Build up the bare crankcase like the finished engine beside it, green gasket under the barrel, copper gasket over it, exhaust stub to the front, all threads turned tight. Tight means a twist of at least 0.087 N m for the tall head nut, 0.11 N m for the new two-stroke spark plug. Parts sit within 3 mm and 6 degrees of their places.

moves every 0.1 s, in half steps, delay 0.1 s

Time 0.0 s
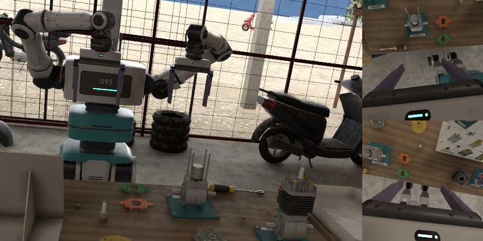C514 R437578575500600500402500479128e368523602 L515578621500600500402500479128e547527687

hold
R500494500 L500494500
R500482500e500482500 L500482500e500482500
R500466500e500464500 L500466500e500464500
R500454500e500456500 L500454500e500456500
R500448500e502456501 L500448500e497454500
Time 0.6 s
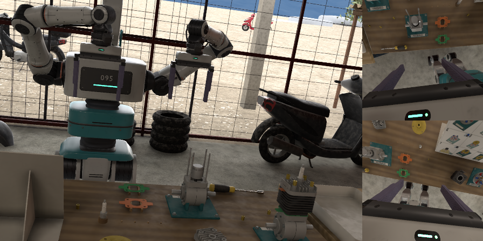C514 R437572575500600500402500479128e368519602 L515573621500600500402500479128e547522687

R500454500e502458501 L500454500e498456499
R500460500e500460500 L500460500e500460500
R500466500e498462499 L500466500e503462500
R500476500e497466497 L500476500e504468501
hold
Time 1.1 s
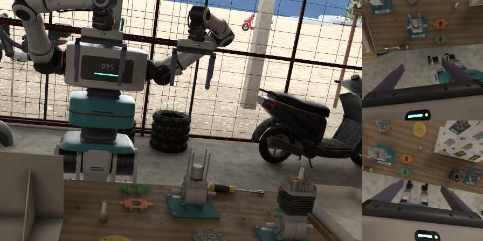C514 R437561575500600500402500479128e368508602 L515561621500600500402500479128e546511687

hold
hold
hold
hold
B500500501
B500500505
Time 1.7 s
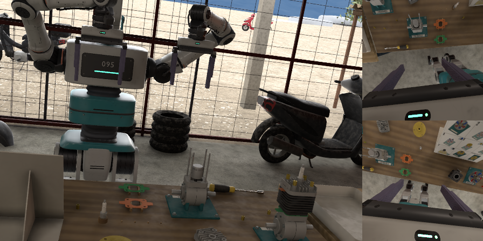C514 R437560575500600500402500479128e368506602 L515561621500600500402500479128e547509687

B501500512
B502500519
B502500526
B502500532
R502500501 L502500501 B502500538
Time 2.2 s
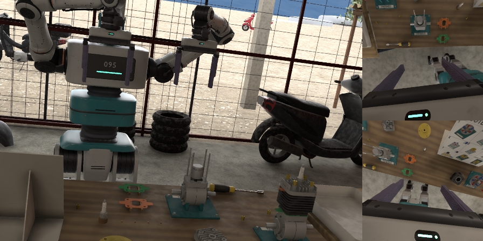C514 R444560575500600500404500472128e373506598 L519561626500600500404500472128e547509693

B503500544
B504500550
B504500556
B504501561
R502500501 L500500503 B504501565
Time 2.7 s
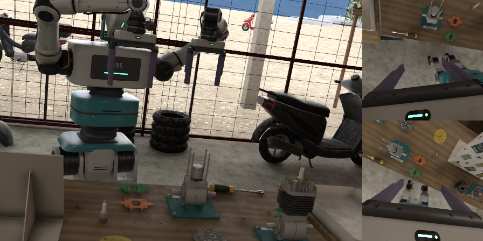C514 R465560579500600500411500455128e389506588 L529561643500600500411500455128e544509713

B505500569
B505500572
B505500575
B505500578
B505501580
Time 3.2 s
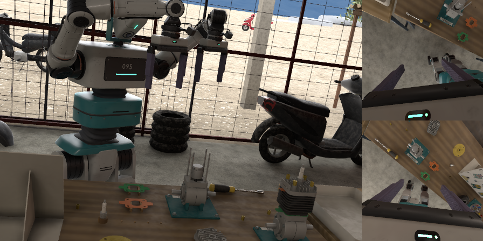C514 R494560592500600500427500432128e418506580 L537561671500600500427500432128e532509742

B506501582
B506500582
B506500582
B505500582
B505501581
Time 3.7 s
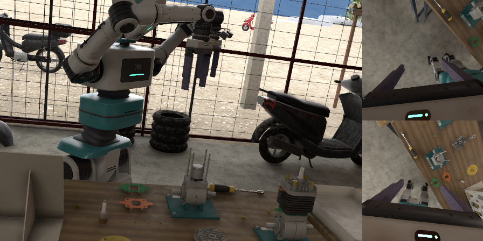C514 R521560615500600500452500412128e452506580 L537561704500600500452500412128e510509770

B505501579
B506500577
B505500574
B505500571
B505500567
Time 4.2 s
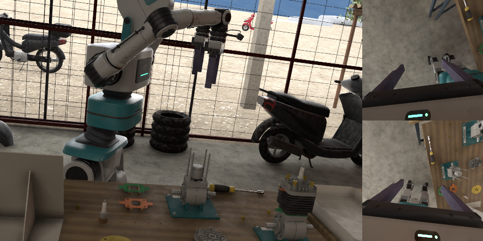C514 R538560644500600500480500402128e483506590 L527561734500600500480500402128e481509789

B504500563
B504501558
B504501553
B503500547
B503500541
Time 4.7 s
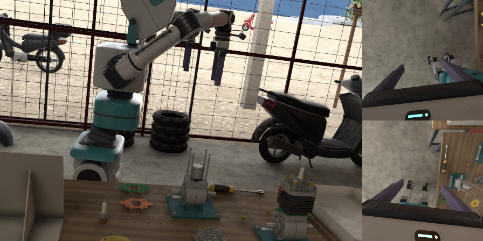C514 R545560669500600500503500400128e504506605 L514561754500600500503500400128e456509797

B502500536
L501500498 B502500530
B502500522
R500500497 B501500515
R501500496 L501500498 B500500509
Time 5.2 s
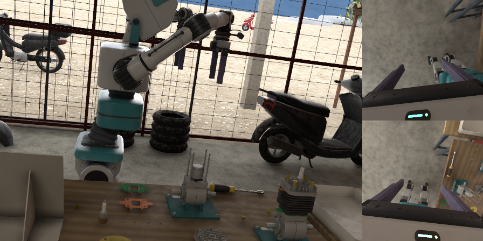C514 R546560682500600500515500401128e514506614 L505561762500600500514500401128e442509799

hold
hold
hold
hold
hold
B498500500
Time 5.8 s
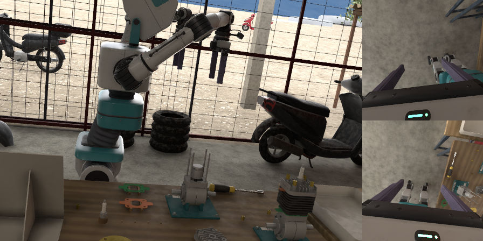C514 R546560682500600500515500401128e515506615 L504561763500600500515500401128e440509799

B489500500
B476500501
B462500501
B452500501
B445500501
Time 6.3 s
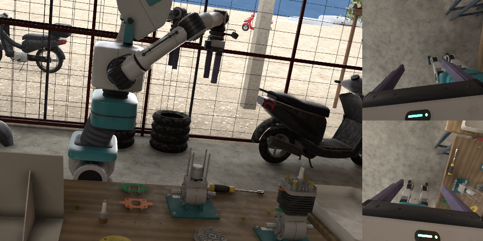C514 R537561681500600500516500401128e506506614 L495561762500600500516500401128e430509797

B441500502
B442500502
B446500501
B454500501
B465500501
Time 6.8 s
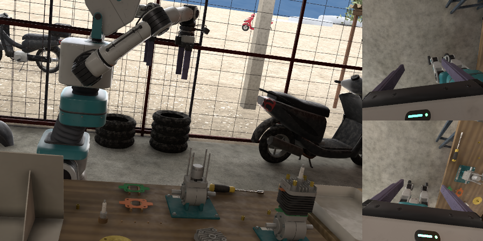C514 R505560677500600500516500401128e475506609 L463561757500600500516500401128e399509792

B478500500
hold
hold
hold
hold
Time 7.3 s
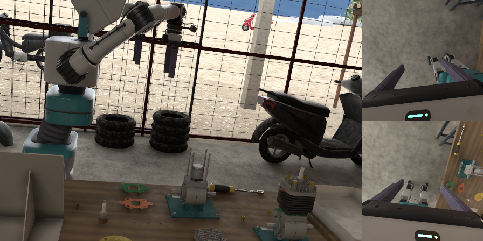C514 R495560675500600500516500401128e465506607 L453561755500600500516500401128e388509790

hold
hold
hold
hold
hold
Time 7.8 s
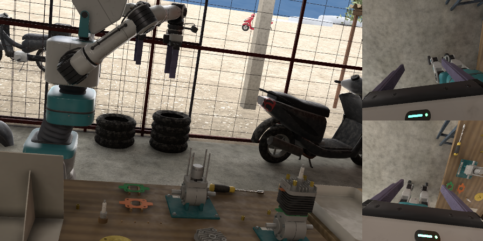C514 R495560675500600500516500401128e465506607 L453561755500600500516500401128e388509790

R496516486500508500500
R492534469500518500500
R489550451500528500500
R486564439500534500500
R484572432500538500500e488510427
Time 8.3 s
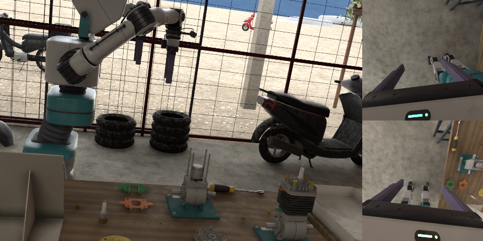C514 R493567669500600500504500400128e465507600 L453561755500600500516500401128e388509790

R484574429500540500500e484512429
R481576429500540500500e486516430
R481576429500540500500e485520435
R482576428499540502500e483524439
R484576429499538502500e482526440
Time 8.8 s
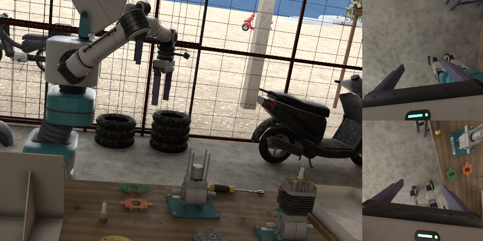C514 R489588649501600500466501406128e461511580 L453561755500600500516500401128e388509790

R484576429500538500500e486540436
R482576428500540500500e490558431
R481576429499540502500e490574428
R483576431499540502500e484584429
R484576429500540500500e471586431
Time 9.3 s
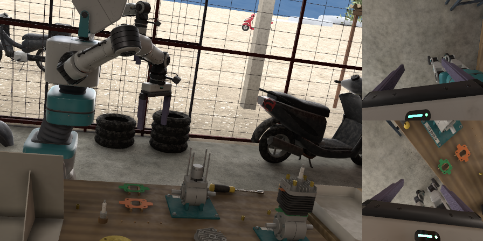C514 R484610630500600500433500425128e457525561 L453561755500600500516500401128e388509790

R482576428500538500500e461582438
R482576428497538500500e456580444
R484576429497540500500e449572452
R483576431500540500500e440564457
R483574433500538500500e439552464
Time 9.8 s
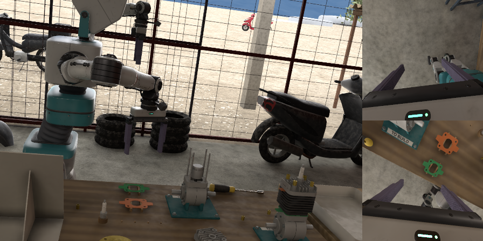C514 R479631610500600500410500456128e446548544 L453561755500600500516500401128e388509790

R485568440498534499500e449538473
R490558453498528499500
R493546468500518500500
R496536483500508500500
R498526496
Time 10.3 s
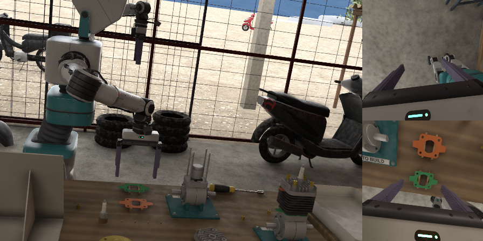C514 R476649595500600500401500484128e433557538 L453561755500600500516500401128e388509790

R500520500
hold
R500502500
hold
hold
hold
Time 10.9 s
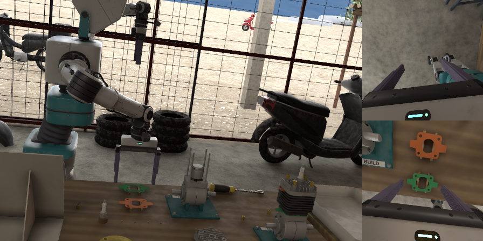C514 R475653594500600500401500484128e434558538 L453561755500600500516500401128e388509790

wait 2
R502512501
R502524501
R500526500
R500524500
R500518500
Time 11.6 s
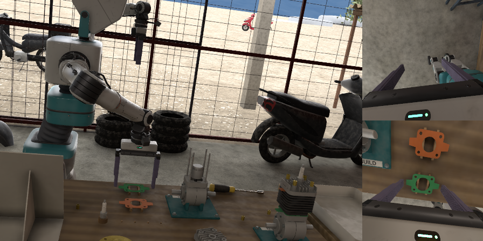C514 R475658595500600500401500484128e436558539 L453561755500600500516500401128e388509790

R500514500
hold
R500502500
R500500500500500500484
hold
hold
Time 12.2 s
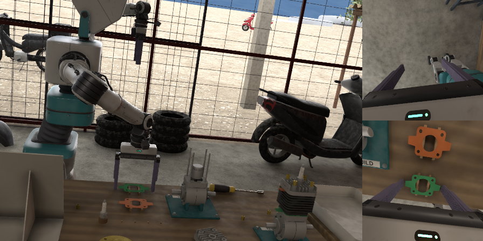C514 R475660595500600500401500485128e437559539 L453561755500600500516500401128e388509790

R500502500
R500502500500500500494
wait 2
R500480500
R504456501
R519432503
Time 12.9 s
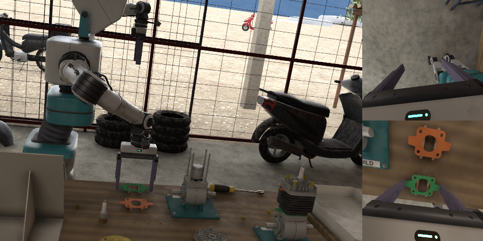C514 R476659595500600500401500484115e437559539 L453561755500600500516500401128e388509790

R533416501
R541408504
R546404505
R547404503
R547406503
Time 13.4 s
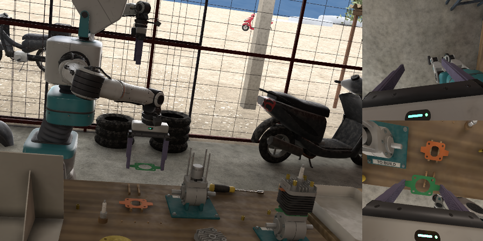C514 R484636595500600500401500484115e436555539 L453561755500600500516500401128e388509790

R548412502
R547422497
R547434490
R553444484
R556454477
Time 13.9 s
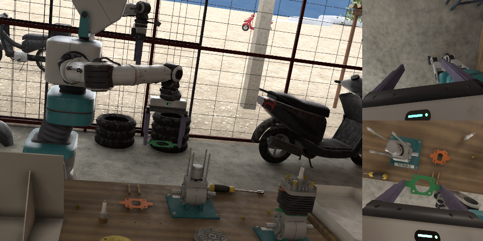C514 R498613595500600500401500484115e443549543 L453561755500600500516500401128e388509790

R560462469
R565476460
R570488451
R572496446e529488522
R572500443e528486523
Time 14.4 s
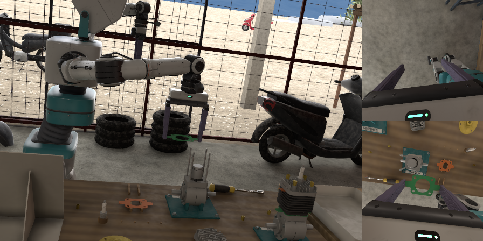C514 R515604585499600501401499484115e451546548 L453561755500600500516500401128e388509790

R560504451
R544508464
R525514479
R511518491
R504512498498500499500
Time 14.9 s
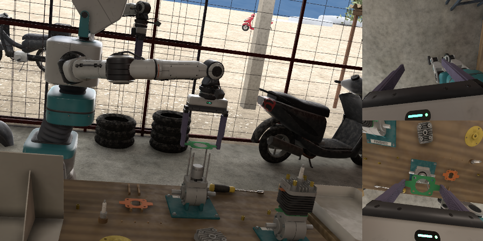C514 R529605574500600501401500485115e457544553 L453561755500600500516500401128e388509790

hold
hold
hold
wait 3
R498502499
R498504499
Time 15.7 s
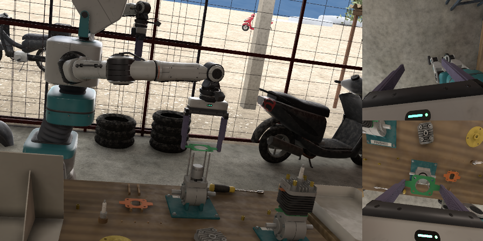C514 R529607574500600500401500485115e457545553 L453561755500600500516500401128e388509790

R498506499
R500508500
R500508500
R500508500
R500510500
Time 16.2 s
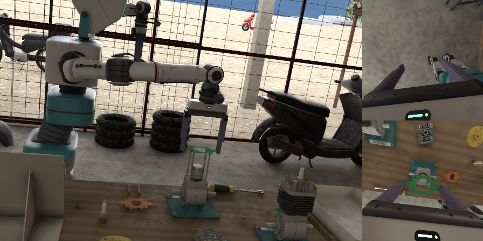C514 R529608574500600500401500484115e457545553 L453561755500600500516500401128e388509790

R500510500
R500508500
R500508500
R500506500
R500504500
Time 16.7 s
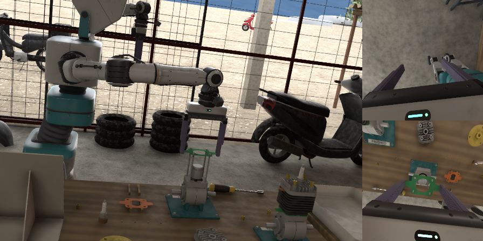C514 R529611574500600500401500485115e457546552 L453561755500600500516500401128e388509790

hold
hold
hold
R500514500
R500532500
R500544500
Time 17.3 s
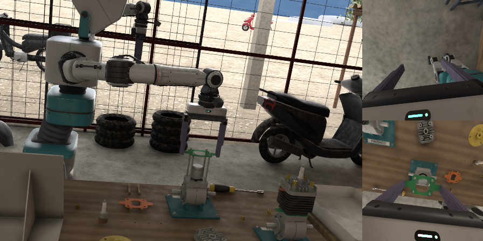C514 R529612574500600500401500485115e457547552 L453561755500600500516500401128e388509790

R500550500
R501552498
R501552498
R500548500
R499544502
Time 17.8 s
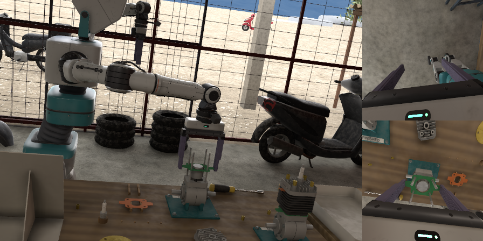C514 R529626574500600500401500485115e458551552 L453561755500600500516500401128e388509790

R500534500
R500526500
R500518500
R500512500
R500506500
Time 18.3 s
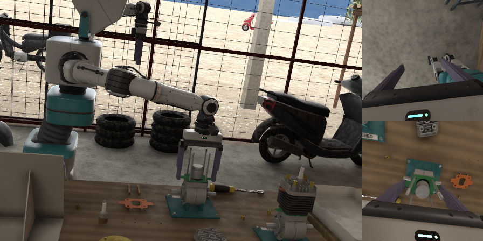C514 R529635574500600500401500485115e458554552 L453561755500600500516500401128e388509790

hold
hold
R500502500500500500513
hold
hold
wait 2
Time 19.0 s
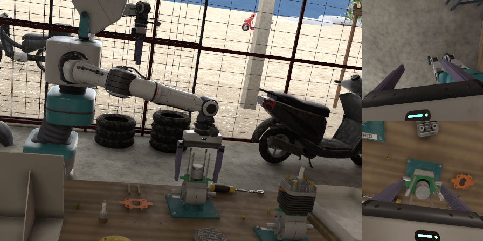C514 R529636574500600500401500485128e458554553 L453561755500600500516500401128e388509790

hold
R500492500
R500482500
R500466500
R500452500
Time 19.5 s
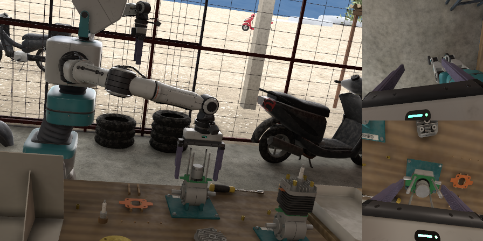C514 R529633574500600500401500484128e458554552 L453561755500600500516500401128e388509790

R500440500e497474500
R500430500
R500426500
R500426500
R500434500
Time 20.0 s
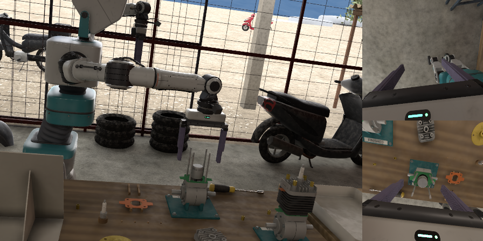C514 R529615574500600500401500485128e457548552 L453561755500600500516500401128e388509790

R500446500
R500458500
R500468500
R500480500
R500492500
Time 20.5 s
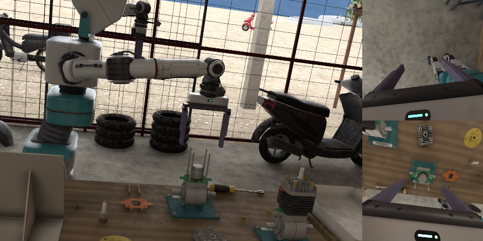C514 R529602574500600500401500485128e457544553 L453561755500600500516500401128e388509790

hold
R500500500
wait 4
B498500500
B492500500
B483500500
R497498500 B473500500
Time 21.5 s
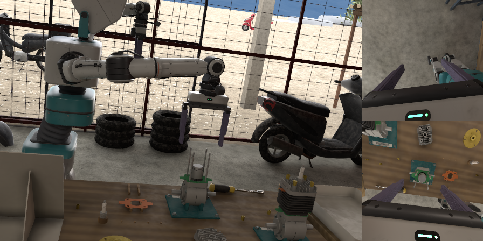C514 R528602574500600500401500485128e456543553 L452561755500600500516500401128e387509790

B464500499
B456500499
B450500500
B444500500
B439500499
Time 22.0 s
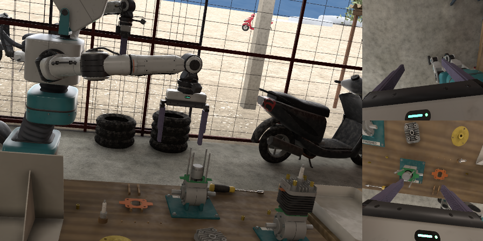C514 R507602570500600500401500485128e435543550 L431561752500600500516500401128e366509787

B436500499
B434500499
B433500499
B433500499
B435500500
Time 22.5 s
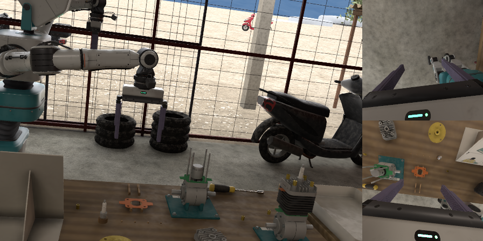C514 R471602564500600500401500485128e399543544 L396561746500600500516500401128e331509781

B438500500
B441500499
B446500499
B453500499
B461500500
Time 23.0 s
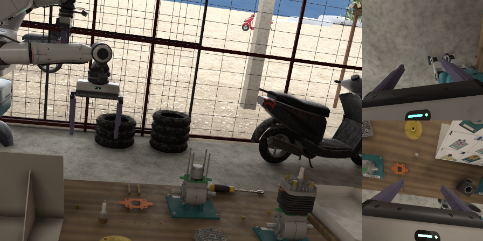C514 R437601558500600500401500485128e365543538 L362561740500600500515500401128e298509776

B468500500
B476500500
B486500500
B495500500
hold
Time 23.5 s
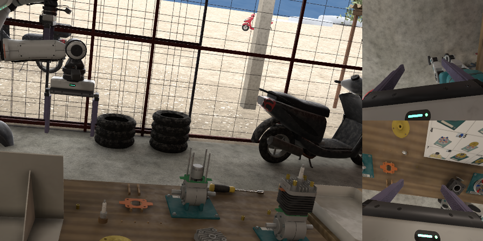C514 R421601555500600500401500485128e349543536 L346561737500600500515500401128e282509773

hold
hold
hold
hold
hold
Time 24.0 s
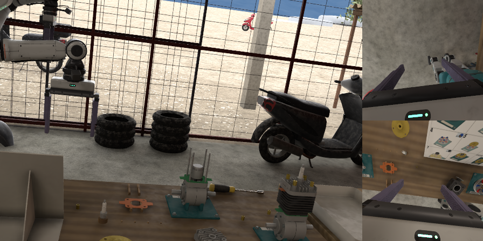C514 R421601555500600500401500485128e349543536 L347561738500600500515500401128e282509773

R483508501500502500496
R463518503500506500500
R442528504500510500500
R426536503500514500500
R417542506502516501500
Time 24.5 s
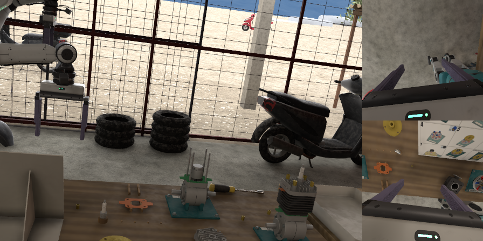C514 R412606556501600499400501491124e343546530 L347561738500600500515500401128e282509773

R413544507502516501500
R411544506502514501500
R410544508502514501500
R411544506500516503500
R411544506500516503500
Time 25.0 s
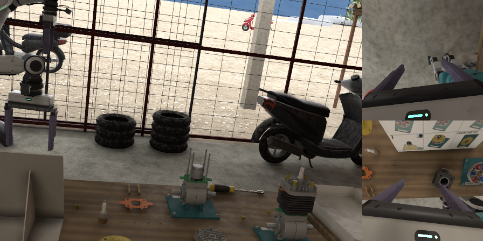C514 R387619558501600500400501506124e324555520 L347561737500600500515500401128e282509773

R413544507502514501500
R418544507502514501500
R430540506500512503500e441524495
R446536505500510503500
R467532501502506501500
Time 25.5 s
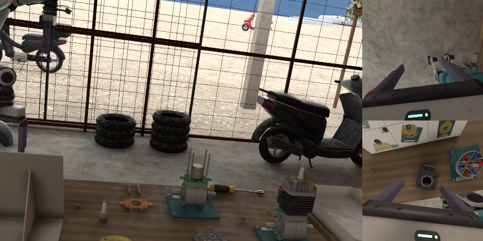C514 R365630560500600500402500519124e305562516 L347561737500600500515500401128e282509773

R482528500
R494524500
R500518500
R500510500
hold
